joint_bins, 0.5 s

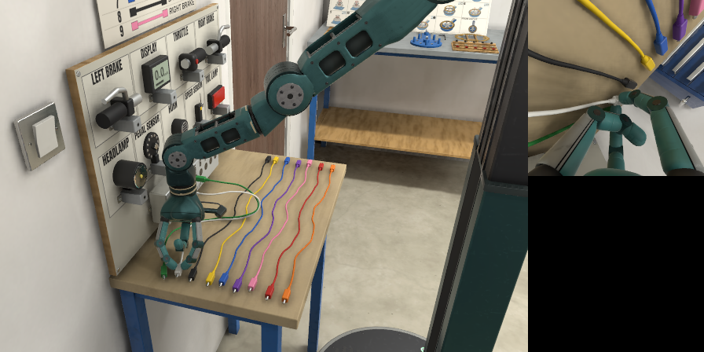R joints -20 45 22 0 -67 -83, 519 261 839, -15 62 -77, -18 75 64, 21, tips 0 29 103, 12 7 150, -12 7 151. Torso joints 778. Base. Camera 116 970 1511, 25 -83 -50, -96 -29 0

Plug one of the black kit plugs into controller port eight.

128 138 102 128 145 129 11 128 128 128 128 128 128 128 128 128 128 128 128 128
